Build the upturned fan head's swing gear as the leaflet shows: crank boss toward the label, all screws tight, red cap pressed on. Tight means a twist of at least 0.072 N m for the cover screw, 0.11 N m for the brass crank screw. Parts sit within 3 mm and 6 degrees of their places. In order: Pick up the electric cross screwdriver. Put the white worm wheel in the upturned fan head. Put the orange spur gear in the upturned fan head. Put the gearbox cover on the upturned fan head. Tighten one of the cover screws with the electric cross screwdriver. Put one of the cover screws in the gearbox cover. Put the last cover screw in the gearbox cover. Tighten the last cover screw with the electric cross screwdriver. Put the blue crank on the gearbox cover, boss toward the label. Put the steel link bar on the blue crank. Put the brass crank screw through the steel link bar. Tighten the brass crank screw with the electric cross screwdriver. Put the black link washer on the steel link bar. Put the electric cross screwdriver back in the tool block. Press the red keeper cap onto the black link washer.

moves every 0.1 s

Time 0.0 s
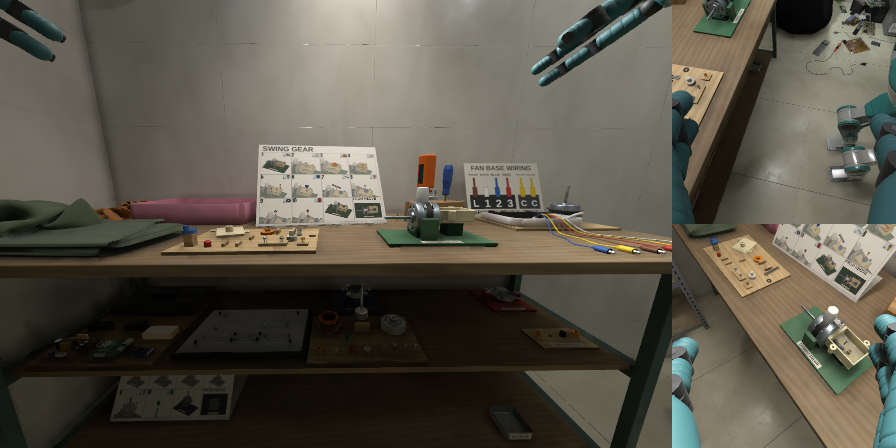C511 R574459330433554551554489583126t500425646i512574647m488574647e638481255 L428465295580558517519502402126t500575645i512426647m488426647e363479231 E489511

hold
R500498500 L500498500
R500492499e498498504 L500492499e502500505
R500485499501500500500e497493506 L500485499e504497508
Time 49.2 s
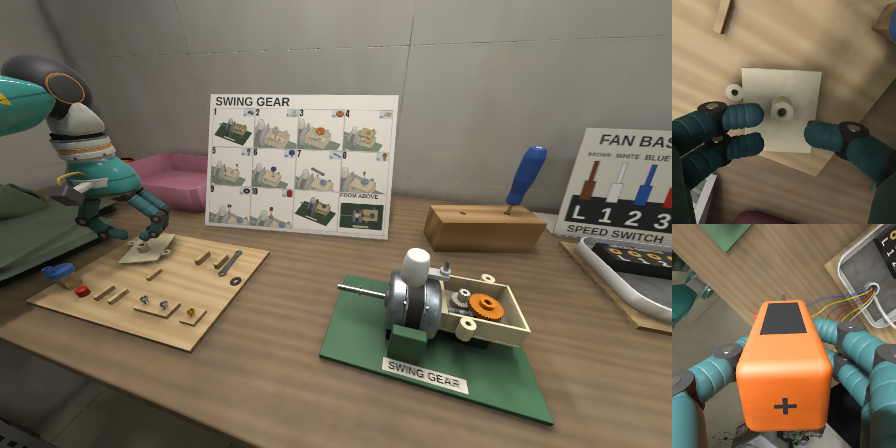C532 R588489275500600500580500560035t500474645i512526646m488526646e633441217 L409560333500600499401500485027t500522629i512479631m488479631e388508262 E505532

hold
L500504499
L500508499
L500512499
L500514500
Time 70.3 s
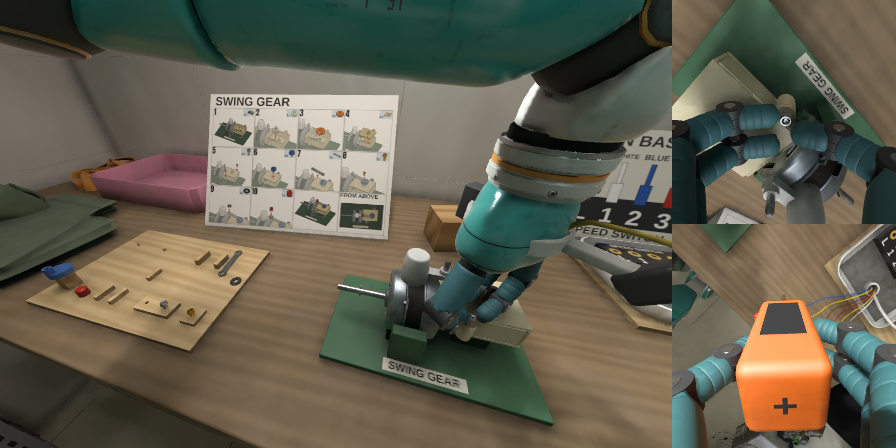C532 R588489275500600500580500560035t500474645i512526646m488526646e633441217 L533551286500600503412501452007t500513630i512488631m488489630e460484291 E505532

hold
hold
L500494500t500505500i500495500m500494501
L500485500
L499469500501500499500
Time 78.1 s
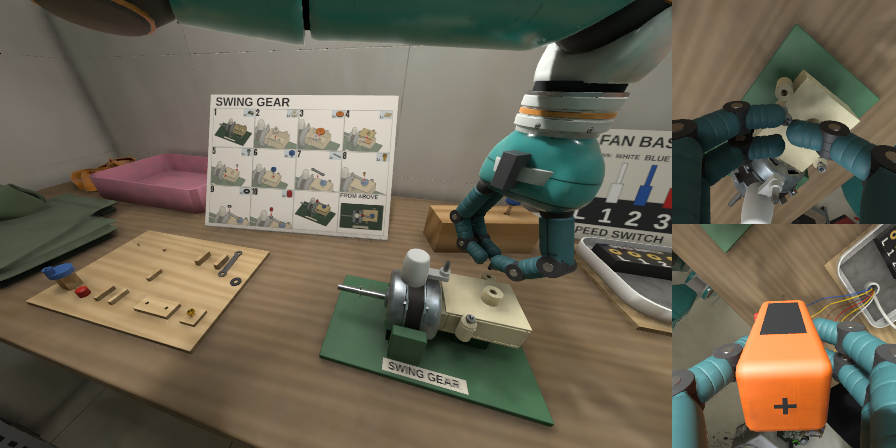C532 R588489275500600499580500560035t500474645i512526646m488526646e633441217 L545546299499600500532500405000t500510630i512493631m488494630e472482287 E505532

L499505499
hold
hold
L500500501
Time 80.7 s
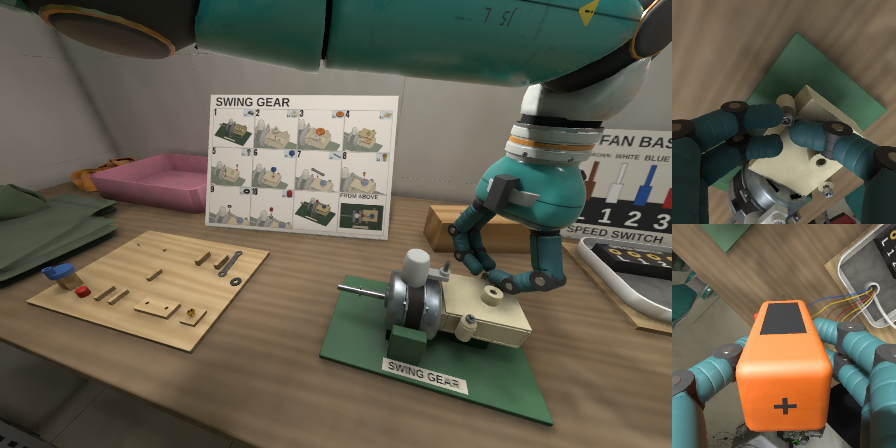C532 R588489275500600499580500560035t500474645i512526646m488526646e633442217 L547551300498600497531498405005t500513630i512491631m488491630e476485284 E505532

Lt500501500i500497500m500497501
Lt500499499i500498499
Li500499499
Lm500499500
L500499499
L500495500
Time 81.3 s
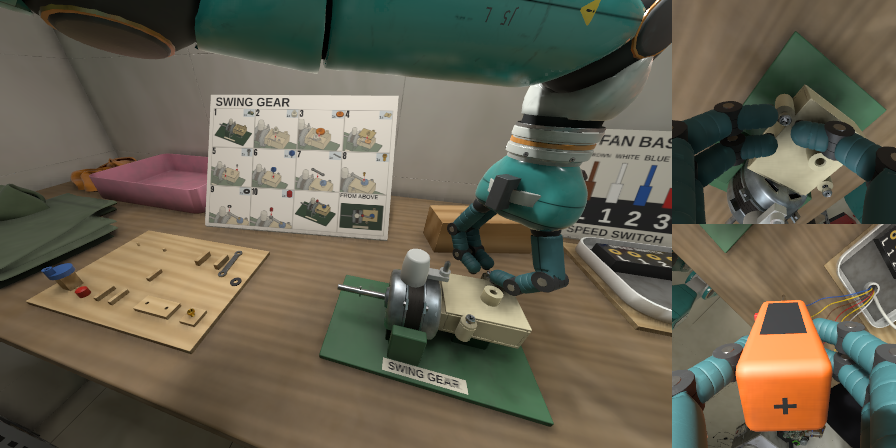C532 R588489275500600499580500560035t500474645i512526646m488526646e633441217 L547551300498600497531498405008t500513629i512488631m488488631e476485284 E505532

L500488500
L500477500
L500471500
L500480501
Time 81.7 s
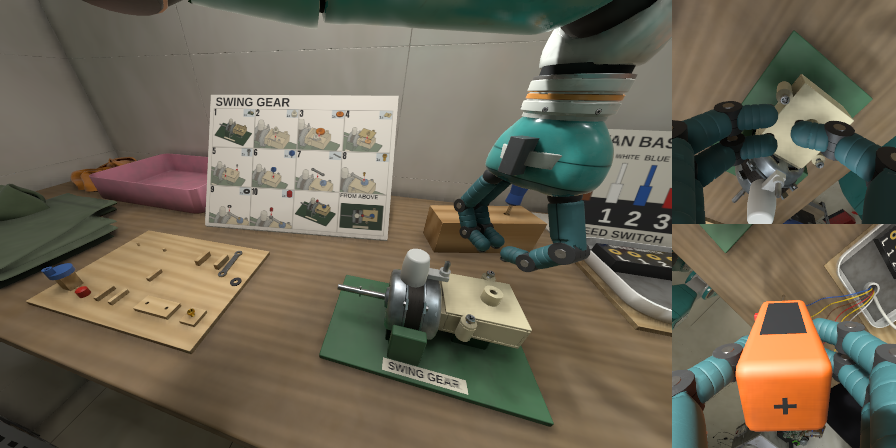C532 R588489275500600500580500560035t500474645i512526646m488526646e633442217 L547541300498600497531498405008t500513629i512488631m488488631e475480286 E505532

L500493500
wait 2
L500500500
Lt500507507i500493507m500493507
Lt500525516i500474516m500474516
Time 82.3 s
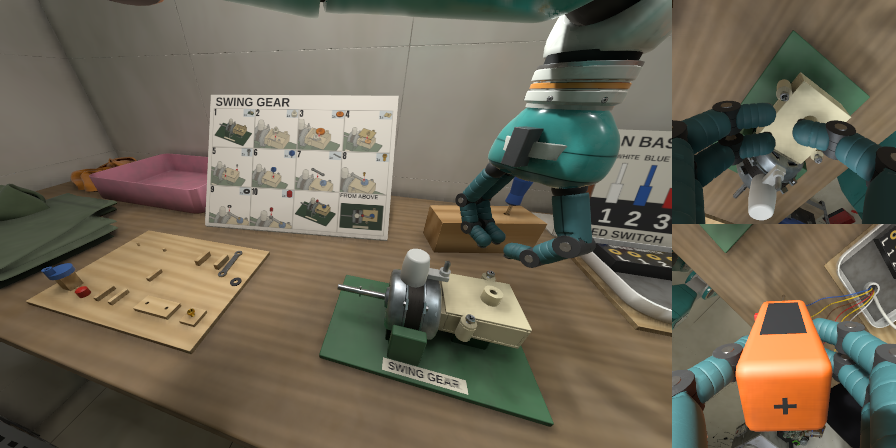C532 R588489275500600500580500560035t500474645i512526646m488526646e633442217 L547541300498600497531498405016t500517634i512484635m488484635e475479286 E505532

Lt500546518i500458517m500458517
Lt500551509i500452509m500451509
Lt500536500
Lt500519496i500479497m500479497
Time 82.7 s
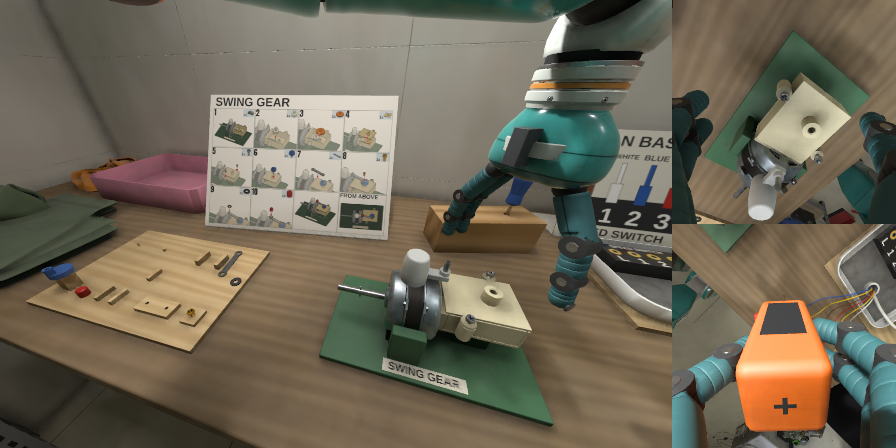C532 R588489275500600500580500560035t500474645i512526646m488526646e633441217 L547541300498600497531498405120t500571647i512434649m488434648e475479286 E505532

Li500490498m500490498
Lt500503499
hold
L500498500t500495501i500504500m500504500
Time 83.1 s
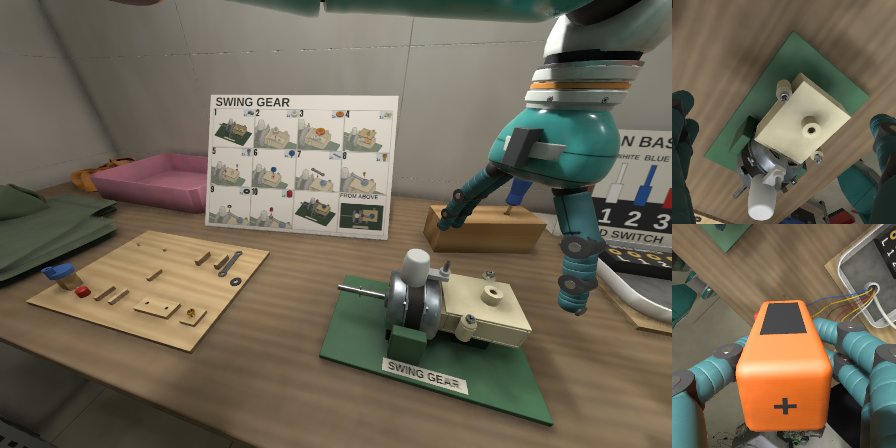C532 R588489275500600500580500560035t500474645i512526646m488526646e633441217 L547541300498600497531498405126t500575645i512427647m488426647e475479286 E505532

L498485500t500487500i500512500m500512500
L493473501
L477473503502499498500t500491499i500510499m500510499
L459481503503498496500t500494499i500510499m500510499e449500519
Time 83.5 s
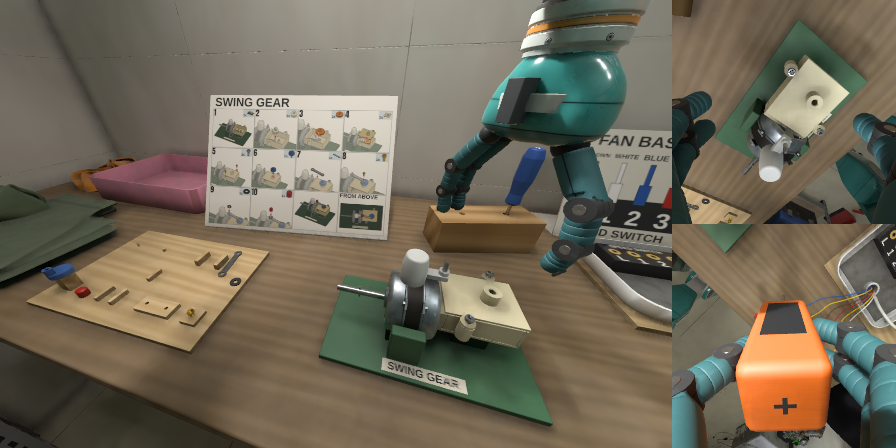C532 R589490277500600500580500560035t500474645i512526646m488526646e635442219 L541532302500600499533499405103t500561646i512441647m488440647e470476291 E505532

L448491503505498495500t500495500i500511500m500511500e436507518
L445498504507498494500t500494500i500512500m500512500e433507512
L444501503508497495500t500493500i500512500m500512500e434506506
R498499500 L445501503508497495500t500492500i500512500m500512500
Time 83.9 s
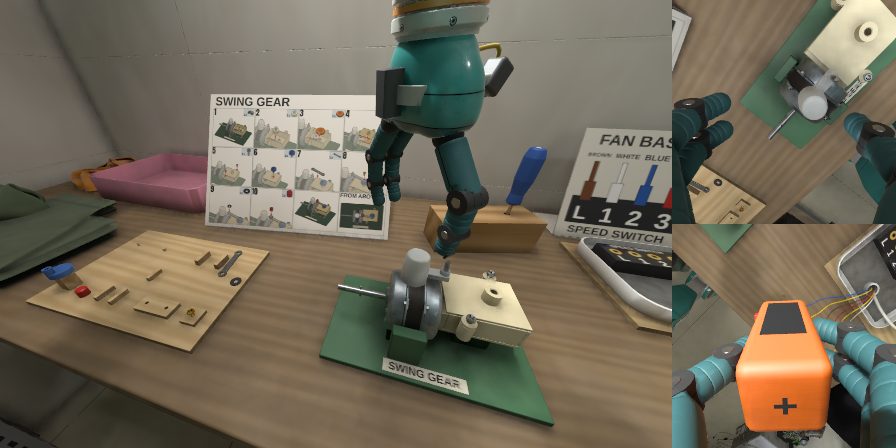C532 R588489275500600500580500560035t500474645i512526646m488526646e633441217 L520529302508599509535506407085t500555645i512453647m488453647e441477295 E505532

R486499502 L445504503507498496500t500492500i500512500m500512500
R472498505 L445504504507498497500t500492500i500512500m500512500
R460499508 L445505504507498499500t500491500i500512500m500512500
R454499509 L446505504506497500500t500491500i500505500m500505500
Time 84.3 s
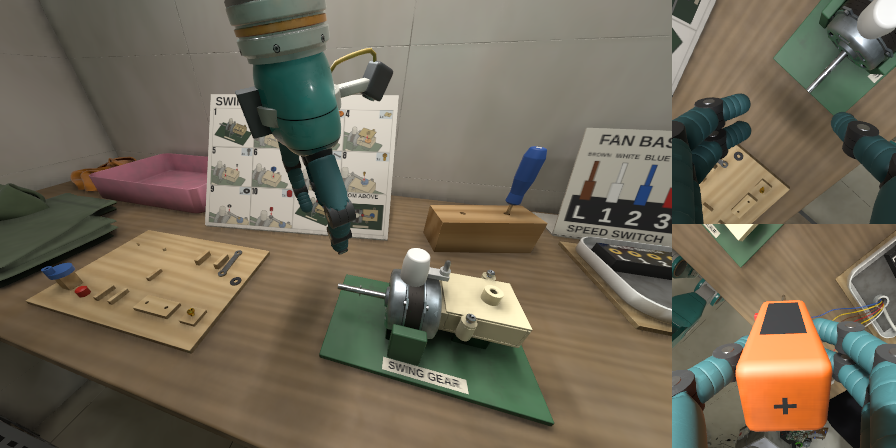C532 R574489278500600499580500560035t500474645i512526646m488526646e631443228 L493531305512597522539516409058t500543646i512469647m488469647e414478291 E505532

R451499509e481501547 L447506504505497500500t500490500i500505500m500505500
R450499508500501500500 L447508503504498501500t500488500
R450499508 L446509503503498503500t500499500
R451500509 L446509504502497504500t500498499i500504499m500504499
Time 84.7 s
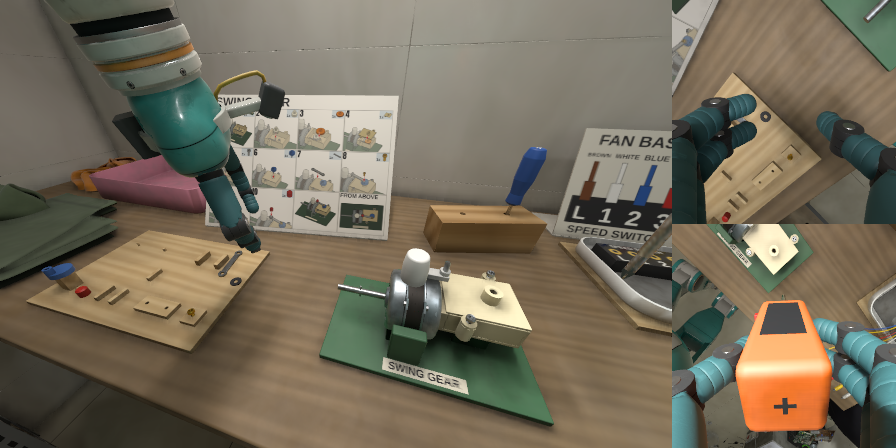C532 R556489281501600499581500559035t500474645i512526646m488526646e621444248 L473534306510596527542521412045t500533646i512472647m488471647e393477281 E505532

R453503509 L447508505500497504500t500499500i500501500m500501500
R457508507 L447508504498497504500t500495500i500502500m500502500
R467516506 L447508504496497505500i500501500m500501500
R478523504e485508515 L447508505495497505500t500499500i500499500m500499500
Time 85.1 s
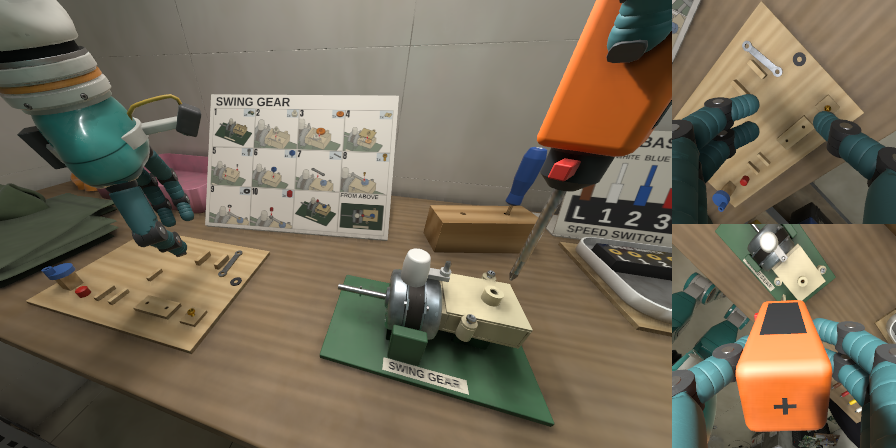C532 R538493284501600499581500559035t500474645i512526646m488526646e608446264 L450538308503597525545522413040t500531645i512474647m488474646e378471268 E505532

R489526502 L447509505494498504500t500498500i500498500
R495524500501500501500 L447508505493498503500
R498520499 L447509504492498502500
R500513499 L446508505491497501500
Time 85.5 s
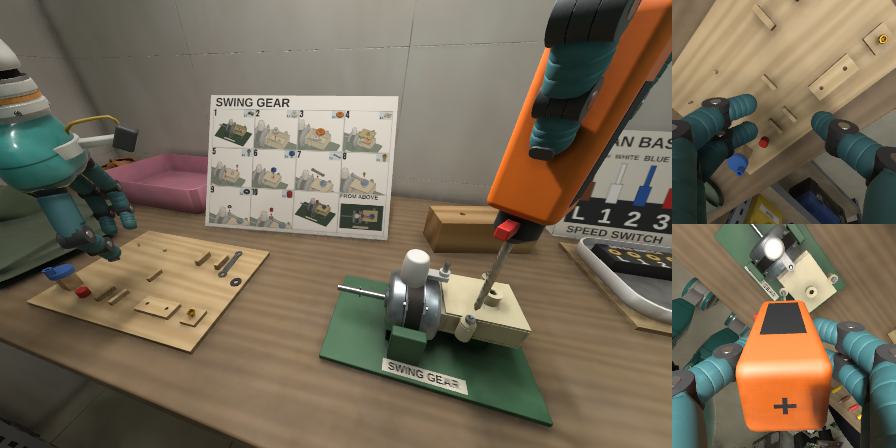C532 R534504285500600500581500559035t500474645i512526646m488526646e606451266 L423543310497599513547513413040t500529645i512472647m488472646e370466257 E505532

R500505500 L446508506491497500500
L446509505491498499500
R500499500 L447511504492498499500
L451513504494498499500
